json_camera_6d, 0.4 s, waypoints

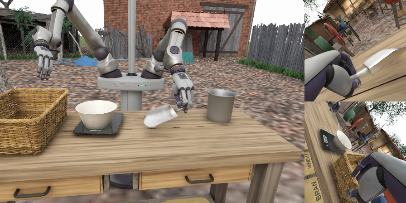R -512 -118 996, -14 99 -4, 65 6 -76, 32, tips 17 27 137, 25 76 138, 6 76 138, -14 77 133. L 120 27 888, 1 98 21, -34 -20 92, 7, tips 19 -48 133, 25 -71 116, 5 -73 141, -11 -36 113. Camera 1139, 4 -95 -32
{"right": {"position": [-0.512, -0.118, 0.996], "rotation": [0.749, 0.133, 0.649, 0.648, 0.057, -0.759], "gripper": 0.032, "thumb": [0.017, 0.027, 0.137], "index": [0.025, 0.076, 0.138], "middle": [0.006, 0.076, 0.138], "ring": [-0.014, 0.077, 0.133]}, "left": {"position": [0.120, 0.027, 0.888], "rotation": [-0.941, 0.081, -0.330, -0.339, -0.196, 0.920], "gripper": 0.007, "thumb": [0.019, -0.048, 0.133], "index": [0.025, -0.071, 0.116], "middle": [0.005, -0.073, 0.141], "ring": [-0.011, -0.036, 0.113]}}

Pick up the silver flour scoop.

{"right": {"position": [-0.512, -0.118, 0.996], "rotation": [0.749, 0.133, 0.649, 0.648, 0.057, -0.759], "gripper": 0.033, "thumb": [0.017, 0.027, 0.137], "index": [0.025, 0.076, 0.138], "middle": [0.005, 0.077, 0.138], "ring": [-0.014, 0.077, 0.133]}, "left": {"position": [0.223, -0.084, 0.887], "rotation": [-0.992, -0.084, -0.098, -0.083, -0.165, 0.983], "gripper": 0.000, "thumb": [0.022, -0.075, 0.117], "index": [0.024, -0.062, 0.113], "middle": [0.005, -0.061, 0.136], "ring": [-0.011, -0.037, 0.115]}}
